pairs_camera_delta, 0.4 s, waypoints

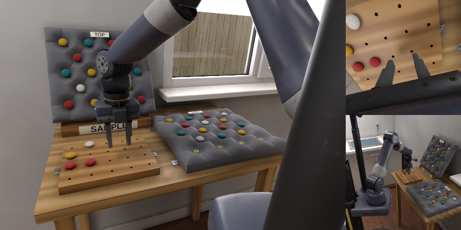R -154 77 608, -4 93 37, 93 -10 36, 41. Base. Camera 359, 5 -93 -37

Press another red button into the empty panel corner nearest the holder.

position x=-77 y=+23 z=-27 rotation rx=-0.1 ry=-0.1 rz=+0.2 | base forward=+0 left=+0 turn_left=+0.0
